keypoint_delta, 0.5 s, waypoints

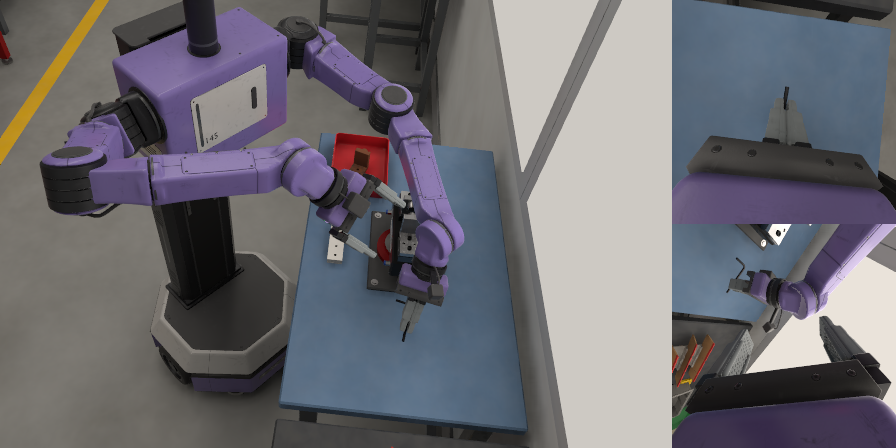R 138 803 678, 74 67 0, 48 -53 70, 94. L 220 1052 625, -20 88 -44, -97 -9 24, 5. Base. Camera 1980, 5 76 64, 100 -7 0

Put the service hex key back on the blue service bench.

R500500500 L499548493504504505493499501
